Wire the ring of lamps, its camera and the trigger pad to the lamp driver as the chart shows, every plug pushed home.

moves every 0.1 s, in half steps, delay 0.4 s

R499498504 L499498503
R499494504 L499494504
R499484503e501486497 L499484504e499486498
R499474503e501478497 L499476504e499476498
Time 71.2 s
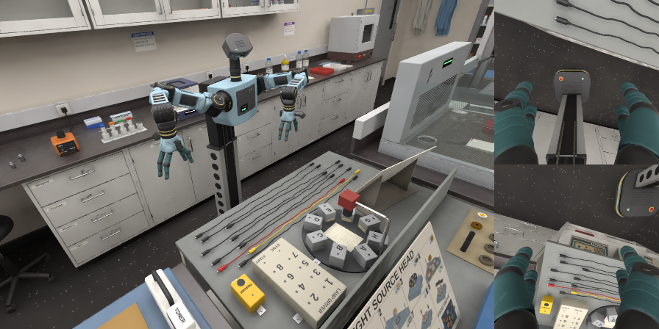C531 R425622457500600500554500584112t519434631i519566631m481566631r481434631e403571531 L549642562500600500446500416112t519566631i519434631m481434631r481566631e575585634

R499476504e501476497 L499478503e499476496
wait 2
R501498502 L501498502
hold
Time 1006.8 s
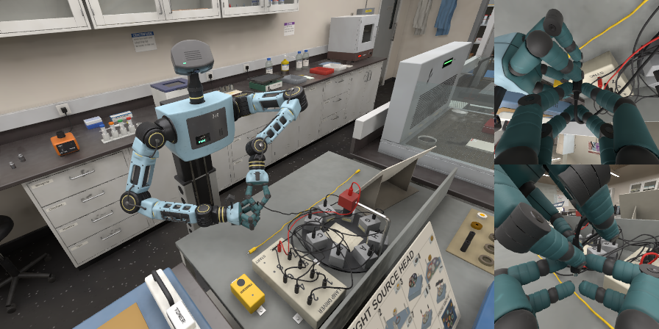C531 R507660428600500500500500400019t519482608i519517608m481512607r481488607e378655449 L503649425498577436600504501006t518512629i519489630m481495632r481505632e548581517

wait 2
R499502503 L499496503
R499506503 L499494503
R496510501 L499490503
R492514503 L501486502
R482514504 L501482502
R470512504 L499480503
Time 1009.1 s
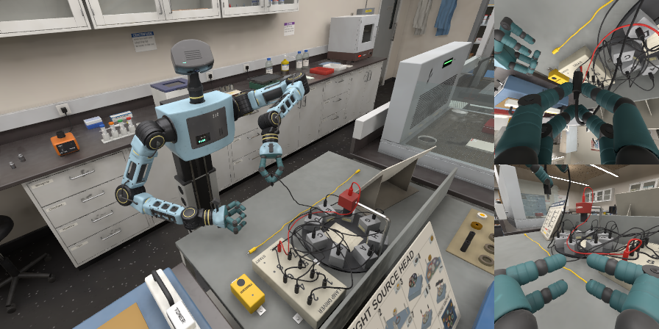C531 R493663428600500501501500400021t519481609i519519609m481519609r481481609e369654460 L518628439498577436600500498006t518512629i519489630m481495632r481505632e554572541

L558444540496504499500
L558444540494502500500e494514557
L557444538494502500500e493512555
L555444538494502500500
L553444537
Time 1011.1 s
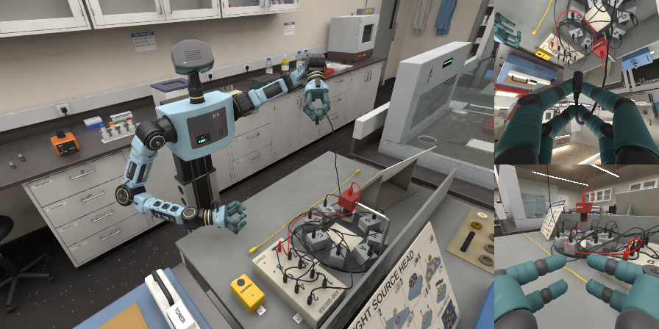C531 R493663428600500500500500400021t519481609i519519609m481519609r481481609e369654459 L561579466494568427600500492006t518512629i519489630m481495632r481505632e553576574

hold
hold
hold
hold
hold
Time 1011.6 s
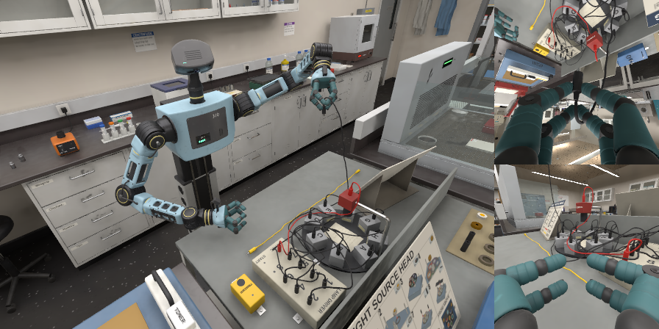C531 R493663428600500501501500400021t519481609i519519609m481519609r481481609e369654459 L567571468494567426600500492006t518512629i519489630m481495632r481505632e553574572

R496500499 L496498501
hold
R496500499
hold
hold
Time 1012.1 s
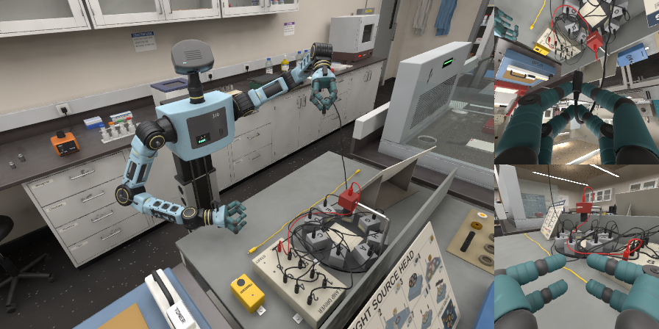C531 R493663428600500501501500400021t519481609i519519609m481519609r481481609e369654459 L567571468494567426600500492006t518512629i519489630m481495632r481505632e553574572

hold
hold
hold
hold
hold
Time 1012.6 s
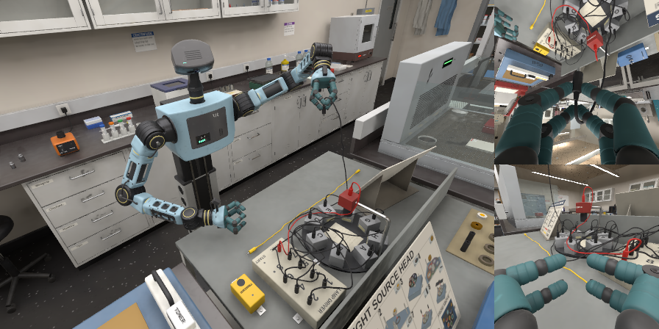C531 R492663428600500501501500400021t519481609i519519609m481519609r481481609e369654460 L566571468494567426600500492006t518512629i519489630m481495632r481505632e553574572

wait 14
R475470487496496508500 L483488480500498500500
R451440474493492517500e432418405 L468476460500496500500
R435420465491490524500 L455466443499494498500
R432416462491490524500 L454464438499494498500
R435414463491492524500 L455470441500494500500e491460455
R438414466491490524500 L459478446500494500500
R442412471489490525500 L459494448500492500500
R442412471489488523500 L459510448502492499500
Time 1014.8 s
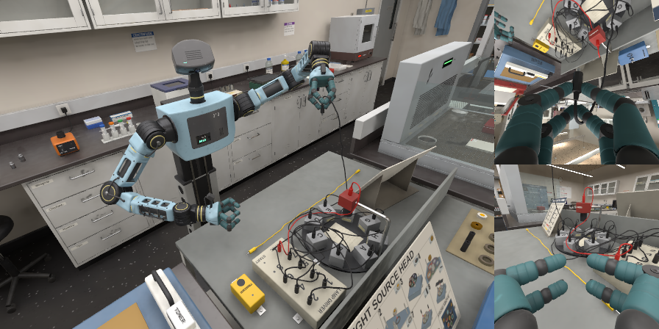C531 R486655424600509504504497400021t519481609i519519609m481519609r481481609e359642446 L563568462496567426600500494006t518512629i519489630m481495632r481505632e553570567

R442414471491490524500 L457528447502490499500
R439420468491490524500 L455540448502488499500
R441430469490492527500 L455548448504488501500e490482463
R445440474489490529500 L455552448504488501500
R454452482487490532500 L457554449504488501500
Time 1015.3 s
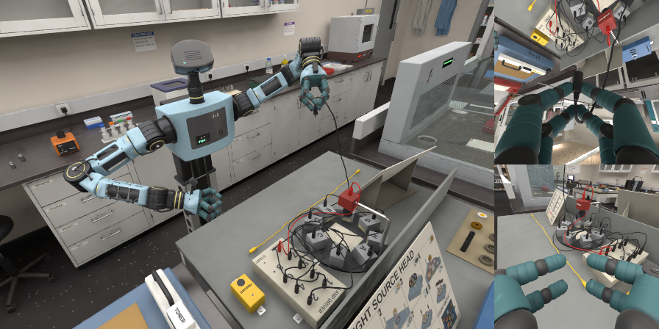C531 R472636415595529510513491401021t519481609i519519609m481519609r481481609e347613435 L553565448500568426600500500006t518512629i519489630m481495632r481505632e551563556

R461464490488488534500 L458556451504486501500
R467476496488488534500 L459558455504486501500
R470482498488488534500 L460560457504486501500e481486449
R472486499487488536500 L461566460504486501500e481488449
R473486501487486536500 L462568462504486501500e480492448
